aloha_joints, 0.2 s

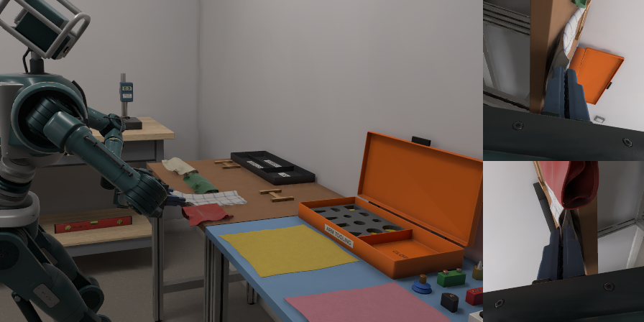R joints 51 34 -105 116 -36 -76 14, 445 -45 28, 94 25 -24, -24 -3 -97, 3. L joints 65 33 -122 120 -34 -82 25, 435 62 32, 94 -27 -23, 22 -4 97, 2. Torso joints 366. Base. Camera 11 -1525 526, 39 89 -23, 92 -39 3
[1.127, 0.571, -2.131, 2.086, -0.599, -1.435, 0.429, 0.02, 0.884, 0.587, -1.832, 2.030, -0.635, -1.322, 0.242, 0.02, 0.366, 0.000, 0.000, 0.000]

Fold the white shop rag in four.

[1.161, 0.596, -2.100, 2.165, -0.494, -1.424, 0.388, 0.00, 0.909, 0.604, -1.803, 2.103, -0.519, -1.332, 0.188, 0.01, 0.366, 0.000, 0.000, 0.000]
